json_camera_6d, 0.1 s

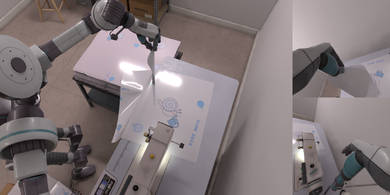R -25 400 700, 3 48 88, 94 -31 14, 119, tips 21 -14 152, 30 130 154, 6 130 155. L 36 -239 1008, 27 43 86, -96 4 28, 0, tips 20 -47 154, 26 -63 155, 9 -55 79. Camera 1303, -2 -48 -88
{"right": {"position": [-0.025, 0.400, 0.700], "rotation": [-0.337, -0.822, 0.460, 0.941, -0.307, 0.141], "gripper": 0.119, "thumb": [0.021, -0.014, 0.152], "index": [0.030, 0.130, 0.154], "middle": [0.006, 0.130, 0.155]}, "left": {"position": [0.036, -0.239, 1.008], "rotation": [-0.083, 0.904, -0.420, -0.960, 0.041, 0.276], "gripper": 0.000, "thumb": [0.020, -0.047, 0.154], "index": [0.026, -0.063, 0.155], "middle": [0.009, -0.055, 0.079]}}

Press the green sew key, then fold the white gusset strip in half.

{"right": {"position": [-0.025, 0.400, 0.700], "rotation": [-0.337, -0.822, 0.460, 0.941, -0.307, 0.141], "gripper": 0.119, "thumb": [0.021, -0.014, 0.152], "index": [0.030, 0.130, 0.154], "middle": [0.006, 0.130, 0.155]}, "left": {"position": [0.036, -0.239, 1.008], "rotation": [-0.082, 0.904, -0.420, -0.960, 0.041, 0.276], "gripper": 0.000, "thumb": [0.023, -0.065, 0.148], "index": [0.028, -0.047, 0.148], "middle": [0.009, -0.055, 0.079]}}
